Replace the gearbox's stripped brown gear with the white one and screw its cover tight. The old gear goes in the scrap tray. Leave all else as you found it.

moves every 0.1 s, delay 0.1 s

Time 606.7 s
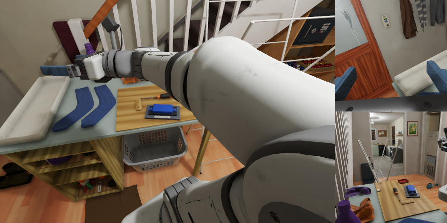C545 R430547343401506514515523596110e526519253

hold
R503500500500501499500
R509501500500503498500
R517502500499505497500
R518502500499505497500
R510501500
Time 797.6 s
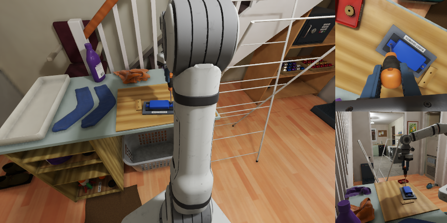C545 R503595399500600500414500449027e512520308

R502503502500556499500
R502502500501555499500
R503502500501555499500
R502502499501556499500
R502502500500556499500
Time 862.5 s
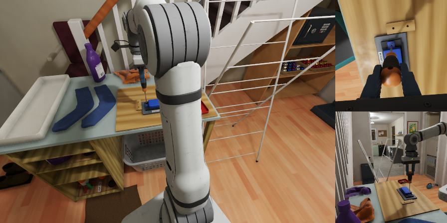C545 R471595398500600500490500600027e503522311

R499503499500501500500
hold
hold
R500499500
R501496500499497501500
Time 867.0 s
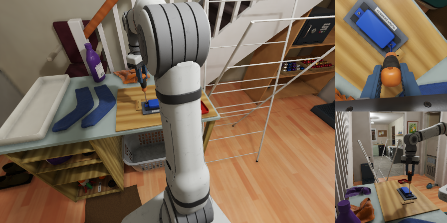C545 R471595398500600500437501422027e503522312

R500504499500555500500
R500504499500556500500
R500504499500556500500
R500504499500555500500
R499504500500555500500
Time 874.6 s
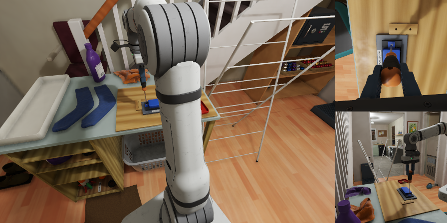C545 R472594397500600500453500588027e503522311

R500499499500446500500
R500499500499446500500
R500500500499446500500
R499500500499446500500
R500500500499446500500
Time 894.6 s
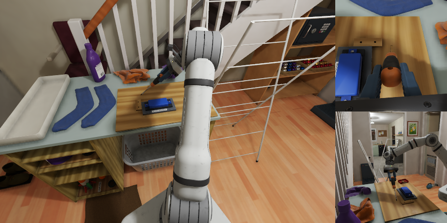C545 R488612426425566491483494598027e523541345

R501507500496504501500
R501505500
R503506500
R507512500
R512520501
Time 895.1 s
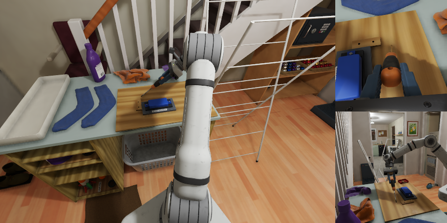C545 R490616427423564492489499599028e524543347

R514527501
R514532502499500499508
R512532501
R508530501
R505523500
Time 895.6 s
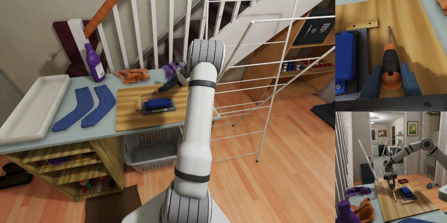C545 R497630427423564491489500599028e528550352

R503515500
R502508500501500499517
hold
hold
hold
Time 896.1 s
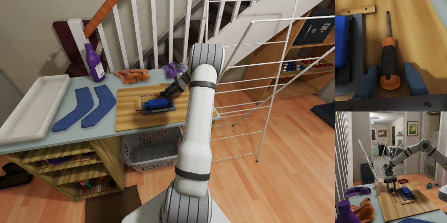C545 R498636427424564491489500599045e529551354

hold
hold
R501497500
R502494500
R503489499
R503485498
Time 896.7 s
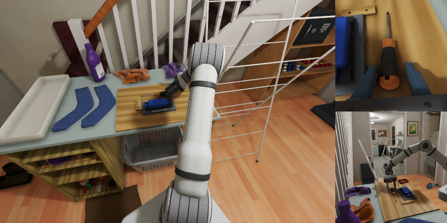C545 R498634427424565491489500599045e529550353

R502477495500499500500
R500471490500498500528
R494468482500497500500
R489469474500497500500
R484475466499496500500
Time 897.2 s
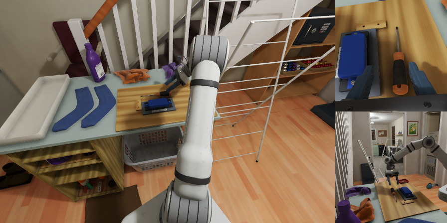C545 R497620420425565489485500599063e527541344

R483483462499495500500
R484493464500495500500
R486499469500496500500
R490504478500497501500
R494506486500498500500
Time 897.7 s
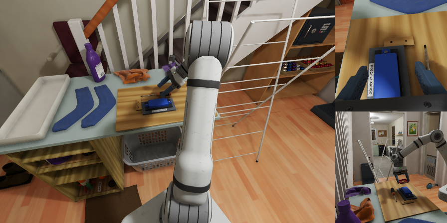C545 R489616403425564484478500598073e522532333

hold
R499501498
hold
hold
R498504499
R497509499499500501496
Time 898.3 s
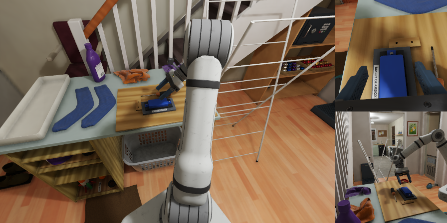C545 R488618401426565483477500597073e522532333

R495516499
R494522499500501501496
R494523499
R496520499500501500496
R498514499
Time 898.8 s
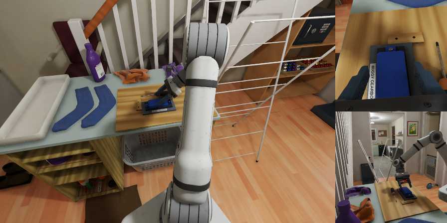C545 R485628401425564483478500598069e522535337

R499508499500500500496
R500503500
hold
R500500500
R500500499500500500496
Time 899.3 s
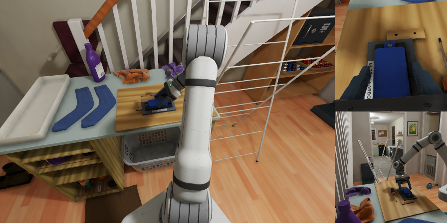C545 R485630401425564483478500598065e522536338

R500500500
R500500500500500500496
hold
R500500500500500500496
hold
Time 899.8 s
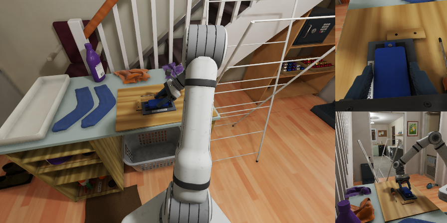C545 R485630401425564483478500598053e522536338

R500499500500500500496
hold
R500499501500501500496
hold
R500499501500500500496
R500499501500500500505
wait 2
R501499500500501500500
R502499498500503500500
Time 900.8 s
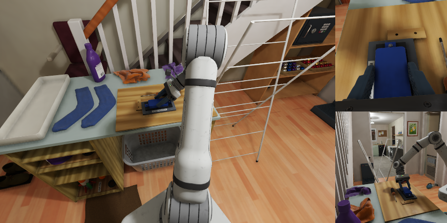C545 R485630401425564483478501598051e522536338

R504499496500505500500
R505499493500507500500
R506499491500508500500
R507499489500508500500
R508499488500507500500
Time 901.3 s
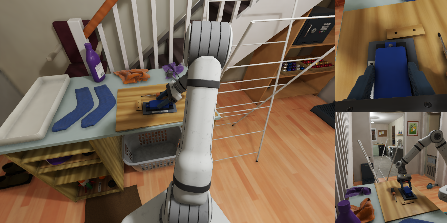C545 R487630398423563492490501600051e523532333

R507499489500507499500
R507499490500507499500
R506499490500505499500
R505499492500503500500
R504499494500503500516
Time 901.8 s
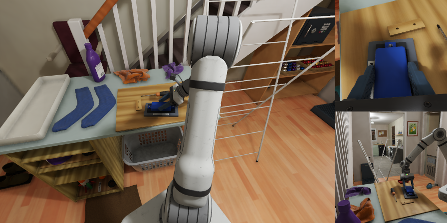C545 R490630394423564501502501600051e524529327

hold
hold
hold
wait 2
R500498500
R500495500
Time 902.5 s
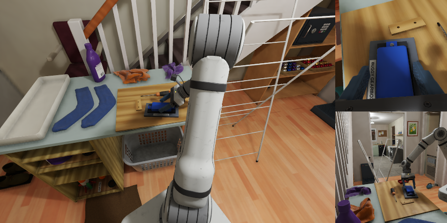C545 R491630393423564502503501600067e524528326

R501491500
R501488500
R505483500
R509477500500500500521
R515471500
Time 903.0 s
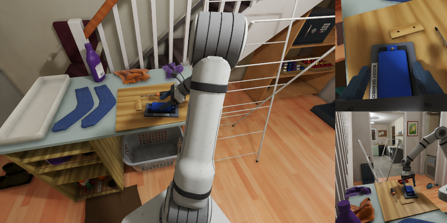C545 R492624393423564502503501600067e524526321

R519467500
R521468500
R519471499
R515479499
R510486499
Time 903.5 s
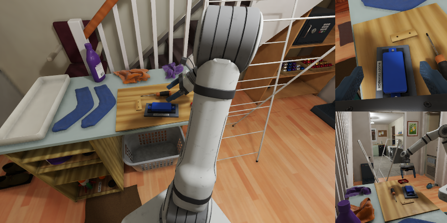C545 R502608393423564502503500600088e525523314

R504493500
R501497500
hold
hold
hold
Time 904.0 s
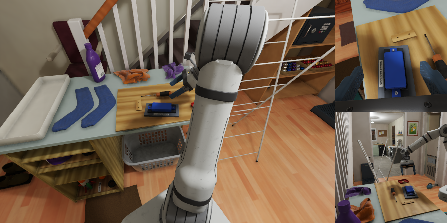C545 R503605393423564502503500600088e525523314

hold
hold
hold
hold
hold
